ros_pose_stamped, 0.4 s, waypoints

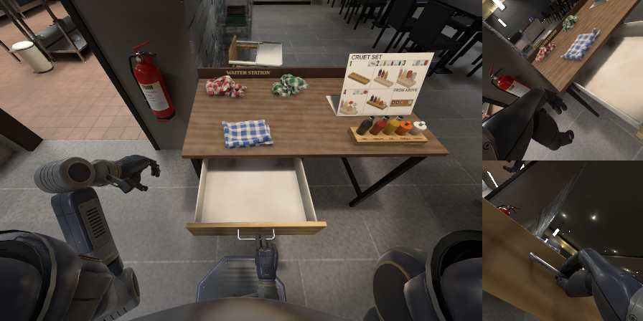R 253 -72 720, 84 -1 -54, 54 -1 84, 0, tips 16 46 123, 23 53 125, 6 48 124, -10 42 56, -22 42 51. L 389 305 942, 0 0 -100, -95 30 0, 41, tips 15 -19 124, 23 -74 125, 6 -75 125, -10 -40 66, -21 -39 59. Base. Head 0 54. Camera 108 0 1452, 58 0 -81, 0 -100 0
right_pose: {position: {x: 0.2527, y: -0.0724, z: 0.7202}, orientation: {x: 0.623, y: 0.617, z: 0.340, w: 0.341}}
right_gripper: {position: 0.0000}
right_thumb: {thumb_x: 0.0159, thumb_y: 0.0463, thumb_z: 0.1228}
right_index: {index_x: 0.0232, index_y: 0.0530, index_z: 0.1247}
right_middle: {middle_x: 0.0056, middle_y: 0.0478, middle_z: 0.1243}
right_ring: {ring_x: -0.0104, ring_y: 0.0424, ring_z: 0.0562}
right_little: {little_x: -0.0217, little_y: 0.0417, little_z: 0.0511}
left_pose: {position: {x: 0.3890, y: 0.3048, z: 0.9417}, orientation: {x: 0.592, y: -0.806, z: -0.002, w: 0.002}}
left_gripper: {position: 0.0406}
left_thumb: {thumb_x: 0.0150, thumb_y: -0.0188, thumb_z: 0.1244}
left_index: {index_x: 0.0234, index_y: -0.0743, index_z: 0.1255}
left_middle: {middle_x: 0.0064, middle_y: -0.0745, middle_z: 0.1252}
left_ring: {ring_x: -0.0099, ring_y: -0.0398, ring_z: 0.0663}
left_little: {little_x: -0.0213, little_y: -0.0388, little_z: 0.0594}
base: {forward: 0.0000, left: 0.0000, turn_left: 0.000}
head: {pan: 0.000, tilt: 0.949}

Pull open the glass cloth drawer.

right_pose: {position: {x: 0.2447, y: -0.0690, z: 0.7250}, orientation: {x: 0.621, y: 0.617, z: 0.342, w: 0.342}}
right_thumb: {thumb_x: 0.0209, thumb_y: 0.0824, thumb_z: 0.0999}
right_index: {index_x: 0.0194, index_y: 0.0339, index_z: 0.1150}
right_middle: {middle_x: 0.0043, middle_y: 0.0305, middle_z: 0.1125}
right_ring: {ring_x: -0.0106, ring_y: 0.0427, ring_z: 0.0559}
right_little: {little_x: -0.0213, little_y: 0.0416, little_z: 0.0511}
left_pose: {position: {x: 0.3877, y: 0.3051, z: 0.9422}, orientation: {x: 0.592, y: -0.806, z: -0.001, w: 0.001}}
left_gripper: {position: 0.0409}
left_thumb: {thumb_x: 0.0151, thumb_y: -0.0189, thumb_z: 0.1244}
left_index: {index_x: 0.0233, index_y: -0.0749, index_z: 0.1251}
left_middle: {middle_x: 0.0064, middle_y: -0.0744, middle_z: 0.1251}
left_ring: {ring_x: -0.0099, ring_y: -0.0399, ring_z: 0.0664}
left_little: {little_x: -0.0210, little_y: -0.0388, little_z: 0.0594}
base: {forward: -0.0136, left: 0.0000, turn_left: 0.000}
